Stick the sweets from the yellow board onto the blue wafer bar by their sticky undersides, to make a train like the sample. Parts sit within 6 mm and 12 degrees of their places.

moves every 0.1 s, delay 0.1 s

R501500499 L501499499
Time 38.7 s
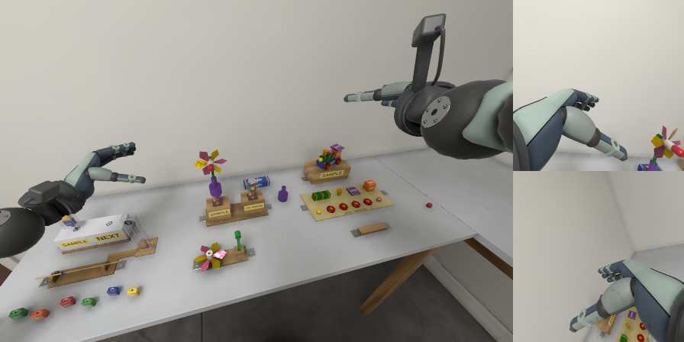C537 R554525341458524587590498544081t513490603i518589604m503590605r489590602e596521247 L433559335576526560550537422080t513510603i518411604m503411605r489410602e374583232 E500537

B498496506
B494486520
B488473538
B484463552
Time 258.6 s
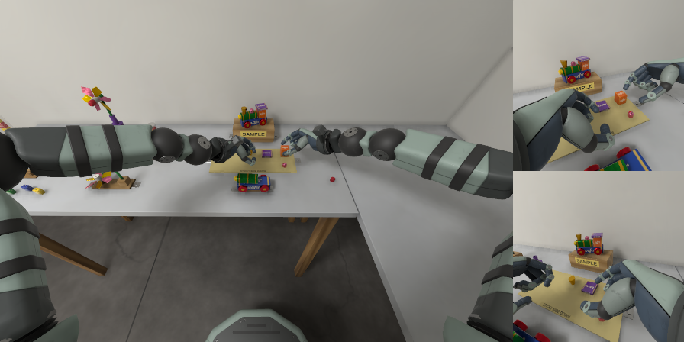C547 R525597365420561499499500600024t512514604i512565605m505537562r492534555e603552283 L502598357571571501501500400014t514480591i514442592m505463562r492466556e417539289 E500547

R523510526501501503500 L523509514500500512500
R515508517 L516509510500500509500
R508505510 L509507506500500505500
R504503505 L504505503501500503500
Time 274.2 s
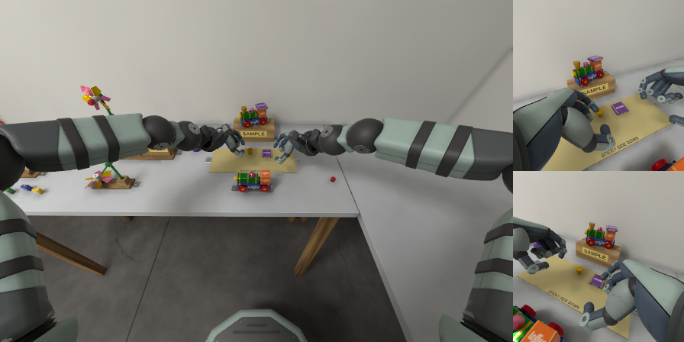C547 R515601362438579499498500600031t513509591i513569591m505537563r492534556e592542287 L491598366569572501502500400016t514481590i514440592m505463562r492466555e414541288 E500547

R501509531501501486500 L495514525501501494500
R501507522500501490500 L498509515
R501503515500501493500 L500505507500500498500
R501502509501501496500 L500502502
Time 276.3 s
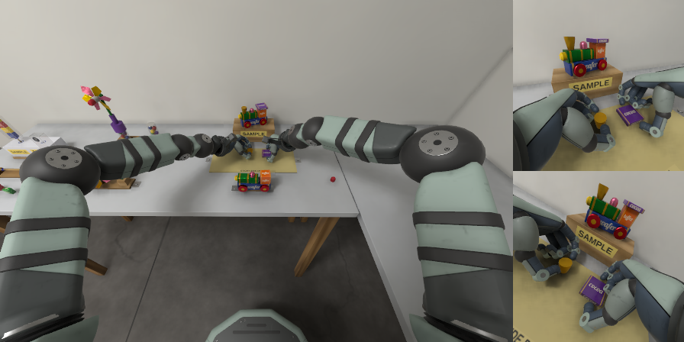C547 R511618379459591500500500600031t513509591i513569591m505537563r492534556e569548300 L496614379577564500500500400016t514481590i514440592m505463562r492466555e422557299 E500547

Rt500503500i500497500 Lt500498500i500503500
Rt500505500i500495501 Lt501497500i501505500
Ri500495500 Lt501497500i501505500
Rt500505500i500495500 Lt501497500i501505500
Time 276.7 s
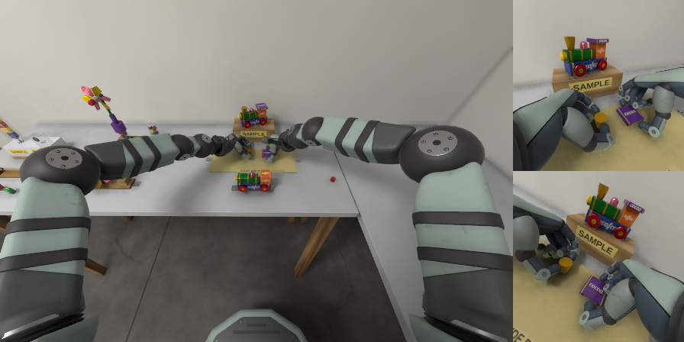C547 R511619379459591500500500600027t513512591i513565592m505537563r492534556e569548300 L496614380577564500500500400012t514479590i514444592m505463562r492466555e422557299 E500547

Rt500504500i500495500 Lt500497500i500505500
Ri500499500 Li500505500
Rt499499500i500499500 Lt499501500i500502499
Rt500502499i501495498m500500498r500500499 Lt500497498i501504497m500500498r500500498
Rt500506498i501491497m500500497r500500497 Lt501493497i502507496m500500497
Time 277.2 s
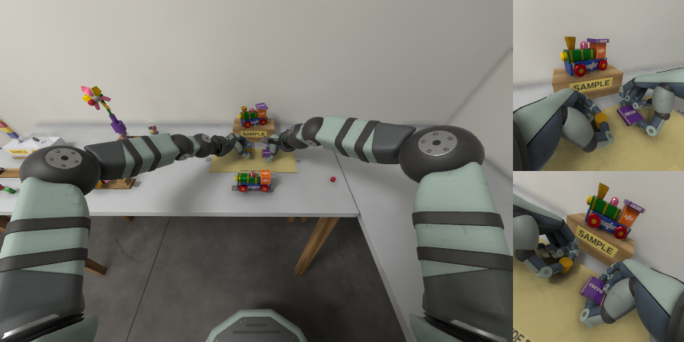C547 R511619379459591500500500600022t514515591i513563592m505537563r492534556e569548300 L496614380577564500500500400008t514477591i515447592m505463562r492466555e422557299 E500547

Rt500508499i501491497 Lt501492497r500500497
Rt500508499i501490498m500500497 Lt501492497i501508497m500500497
Ri501491498r500500498 Lt501492497r500500498
R500499498t500508498i501490497m500500497r500500498 Li501509496m500500497r500500498
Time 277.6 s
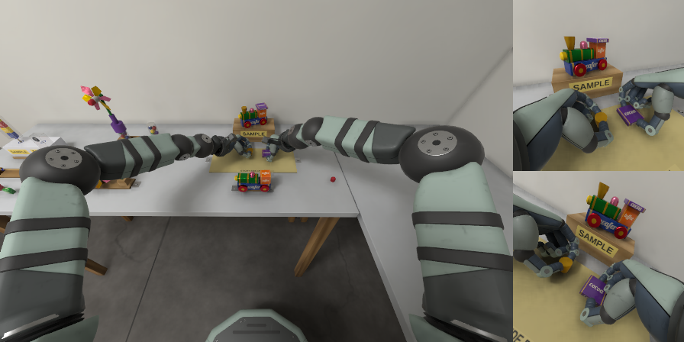C547 R511619379459591500500500600021t514516590i514562591m505537559r492534553e569548300 L496614379577564500500500400006t515475590i516448591m505463559r492466552e422557299 E500547

R500498498r500500498 Lr500500498
R500497498m500500497r500500498 L500497499m500500497r500500498
R500494498r500500498 L500494499
R500489498 L500488498m500500498r500499498e499498499
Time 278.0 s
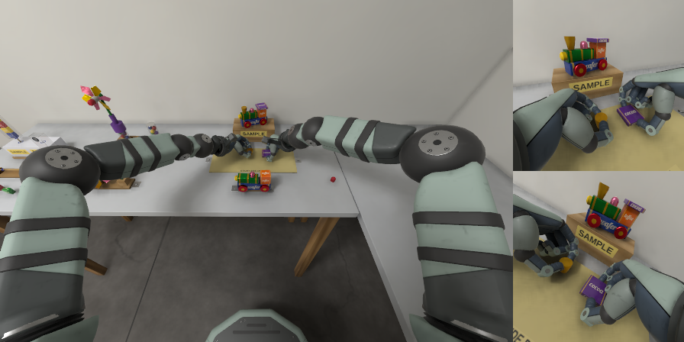C547 R511619379459591500500500600021t514516591i514562592m505537556r492534550e569548299 L496614379577564500500500400006t515475590i515449591m506463556r492466550e422557298 E500547

R501483498i502490496m500500498r500501498 L500483497e498496498
R501479493t500505499i501493498 L498481489
R500475483t500502499i501495498m500501498 L495481475m500499499r500499499
R499473471m500501499r500501499 L492481462500499500500
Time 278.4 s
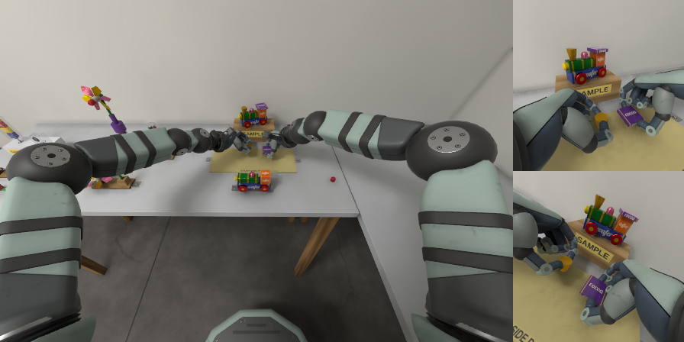C547 R511613378459591500500500600021t514516591i514562592m505537554r492535548e570545298 L496608378577564500500500400006t515475590i515449591m506463554r492465548e420554297 E500547

R500473461500499500500m500501500 L491481454
R500476455500498500500m500500501r500501500e521481480 L490482452500499500500
R500479454500498500500 L490483451500498500500
R500482456 L492485455
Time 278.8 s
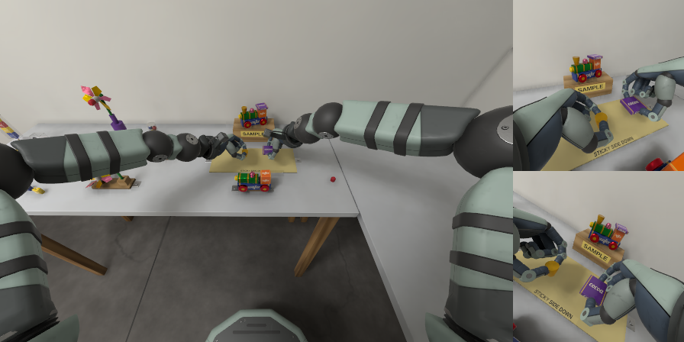C547 R511602363459591500498500600022t514516591i514562591m505538553r492536547e577535290 L492600361577564502502500400006t515475590i515449591m506462553r492464548e409545287 E500547

R500484459500499500500 L493487462
R500489465500499500500 L494490471
R500494474 L496493479500500500500
R500498482499499500500 L498495487
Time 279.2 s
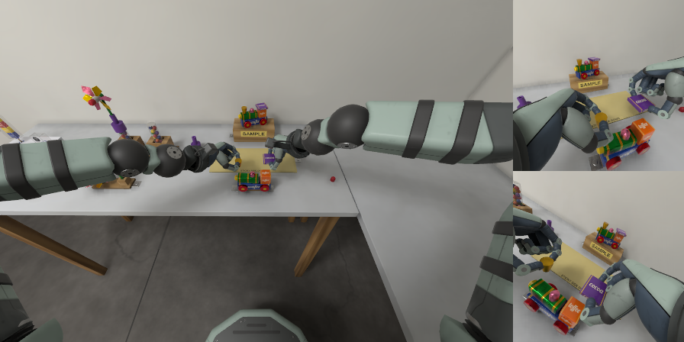C547 R510595346459591500497499600021t514516591i514562591m505538554r492536548e584528282 L489594345577564503504500400006t515475590i515449591m506462553r492464548e400541277 E500547

R499499489 L499497492
R500499494 L499498495
hold
hold
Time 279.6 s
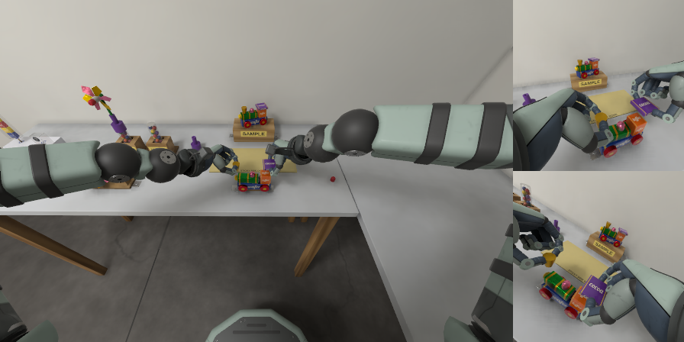C547 R510595341459591498496500600021t514516591i514562591m505538554r492536548e585527280 L488593341577564503504501400006t515475590i515449591m506462553r492464548e398540274 E500547

hold
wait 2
R496506498500501500500 L506505500500501500500
R492511497500503500500 L511511500500502500500
R492512497500503500500 L510512500e506507512
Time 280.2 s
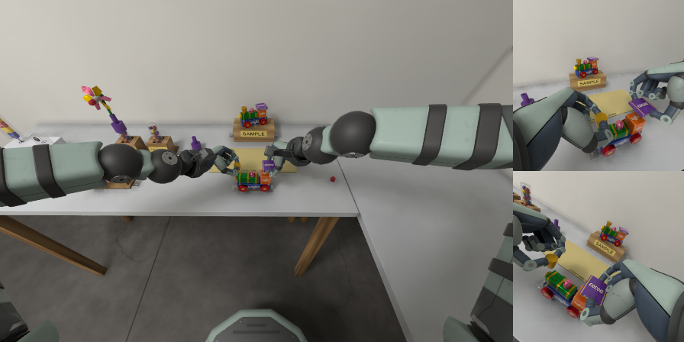C547 R509597341459591499497500600021t514516591i514562591m505538554r492536548e584527280 L489595341577564502503500400006t515475590i515449591m506462553r492464548e398541275 E500547

R495509498501502500500 L507508500500501500500e503507509
R497507498 L504506499e502505506
R499505498 L502505499
R500504499 L501505499
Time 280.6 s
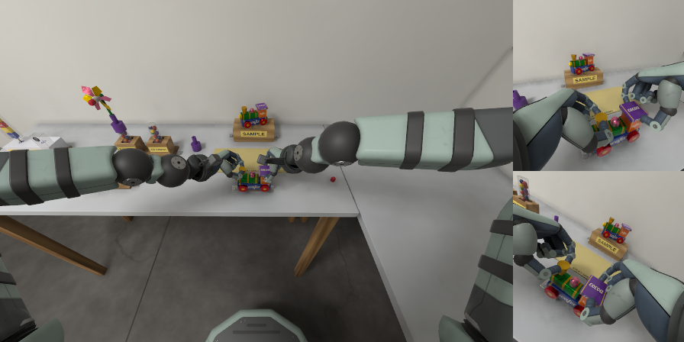C547 R507601340459591500500499600021t514516591i514562591m505538554r492536548e581528282 L492599341577564501501500400006t515475590i515449591m506462553r492464548e400543278 E500547

R500504499 L501504499
L500502499
R501501499 L500501499
Ri500495499
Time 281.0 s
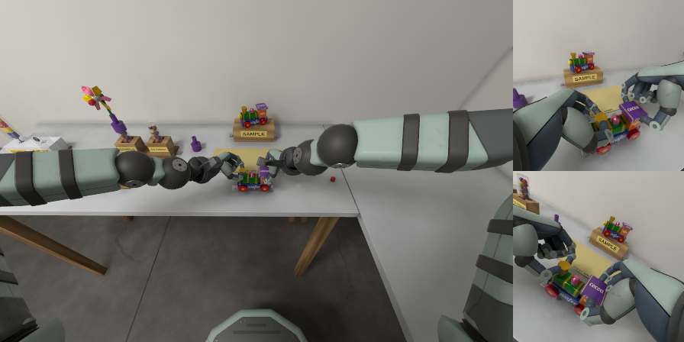C547 R507602340459591501500499600021t514516590i514562591m505538554r492536548e581528283 L492600341577564501501500400006t515475590i515449591m506462553r492464548e400544279 E500547

Rt500503499
Rt500504499i501493498
R500501499t500505499i501492498m500500499
R500502499t500506499i501491498r500500499 L501502499
Rt500507498i501490497
Rt500508498
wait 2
Rt500504499i501495499 Lt500496499i501505499
Rt500499500i500499500 Lt499500500i500501500
Ri500501500 Lt500501500i500499500
Lt500501500
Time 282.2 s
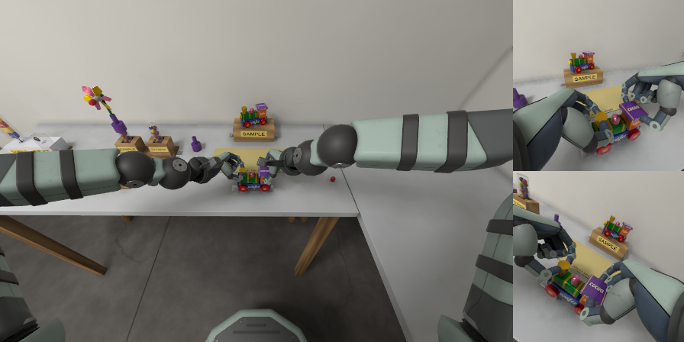C547 R507602340459591501500499600022t514515590i514562591m505538553r492536547e581528284 L492600341577564501501501400007t515475590i515448592m506462553r492464548e400544279 E500547

Rt500499500i500501500 Lt500501500i500499500
Rt500498500i500501500 Lt500502500i500499500
Rt499495500i499505500m500500501 Lt499505500i499496499
Rt498495500i499505500m500500502r500499504 Lt499505500i499496499
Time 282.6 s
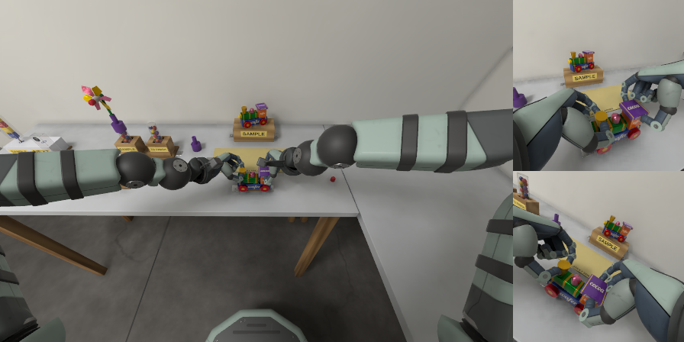C547 R507602340459591501500499600025t514514590i514564591m505538553r492536547e581528283 L492601341577564501501500400010t516477590i515446591m506462553r492464548e400544279 E500547

Rt499498500m500499507 Lt499502500i499496500m500500501r500501501
Ri500501500r500499504 Lm500501505r500501504
R501497499m500498507r500499505 L499495499m500500505r500501504
R502489499m500500507 L497489499t500499500m500500505r500501505
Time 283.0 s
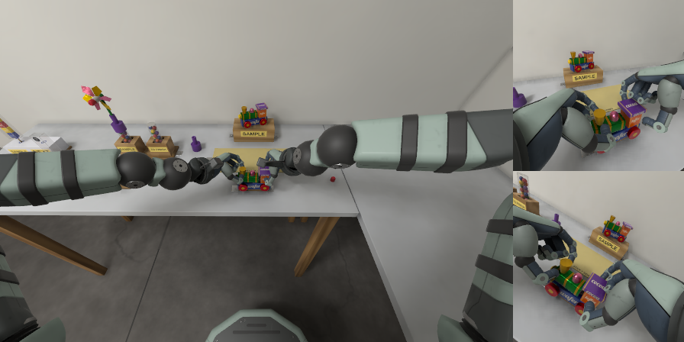C547 R507602340459591500500499600029t513511591i513569591m505536559r492535551e581528283 L492601341577564501501500400015t515481590i514442591m506463556r492465550e401544279 E500547

R505478499m500501506 L492481499m500500504
R509470499m500501501r500500502 L487475499m500501503r500501503
R518470504m500501498r500500501e516497487 L479473504m500500503r500500502
R531476511e523504489 L469476512
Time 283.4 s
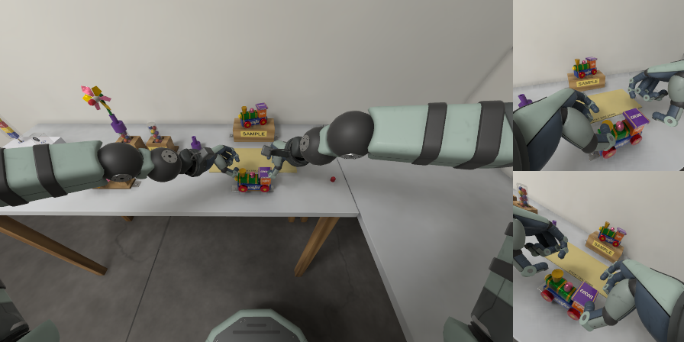C547 R510593340459591500500499600029t513511590i513568591m505537564r492534555e583526279 L488592341577564501501500400014t515480590i514442591m506464561r492466554e398541275 E500547

R541485518 L462484518
R545494520 L460491520
R540500517 L465497517
R530503512 L474502512
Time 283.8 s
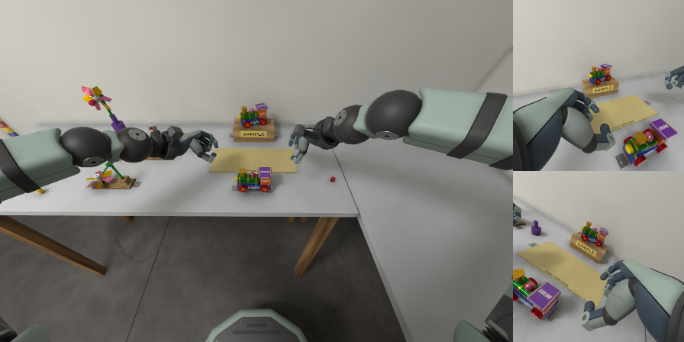C547 R527588348459591500500500600029t513511590i513568591m505537563r492534555e594529274 L472587349577564501502500400015t515480590i514442591m506463562r492466555e392543268 E500547

R520505507 L482504507
R512505504 L489504504
R506503502 L495502502
hold
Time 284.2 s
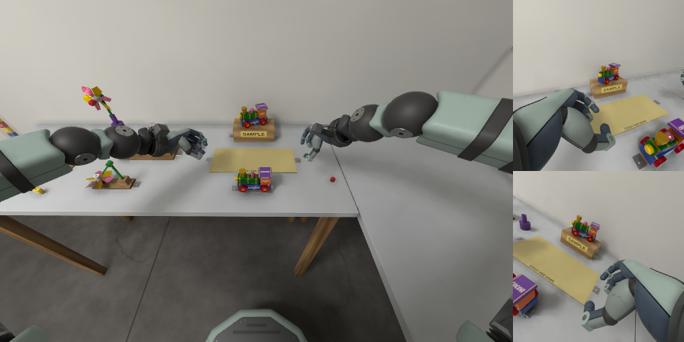C547 R534590351459591500500500600029t513511590i513568591m505537563r492534555e598532273 L465588352576564501501500400015t515480590i514442591m505463562r492466555e390546267 E500547

L500500499
hold
hold
hold
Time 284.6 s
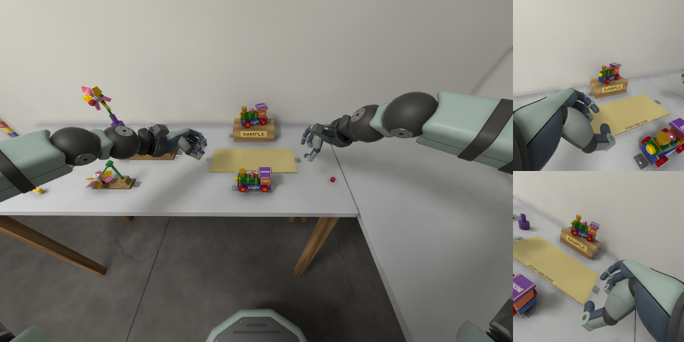C547 R534590351459591500500499600029t513511590i513568591m505537563r492534555e599532273 L464588352576564501502500400015t515480590i514442591m506463562r492466555e390546267 E500547

hold
hold
hold
hold
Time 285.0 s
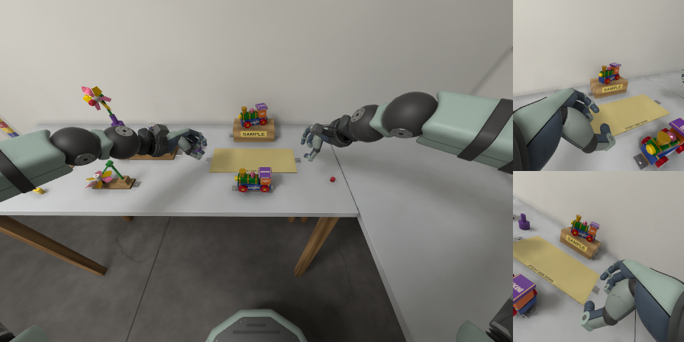C547 R534590351459591500500499600029t513511590i513568591m505537563r492534555e598532273 L464588352576564501502500400015t515480590i514442591m506463562r492466555e390546267 E500547

done
